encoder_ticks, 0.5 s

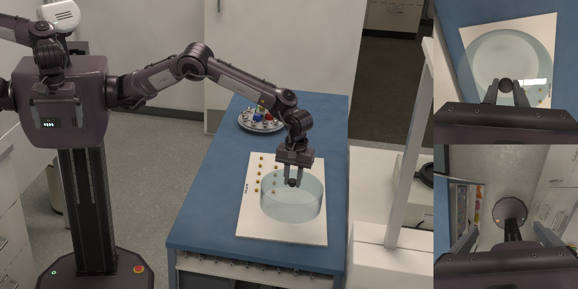R joints 166 10 -110 107 -53 70 -161, 306 38 1216, 0 0 -100, 0 -100 0, 110. L joints -38 139 -58 63 31 61 -64, 351 734 1016, 0 0 -100, -44 -90 0, 27. Torso joints 705. Base. Camera 1685 389 1952, -86 7 -51, 7 100 1
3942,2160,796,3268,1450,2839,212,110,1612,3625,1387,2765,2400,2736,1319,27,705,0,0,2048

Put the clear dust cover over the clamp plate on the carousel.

3941,2159,795,3267,1451,2839,212,110,1742,3682,1164,2921,2468,2695,1216,0,705,0,0,2048
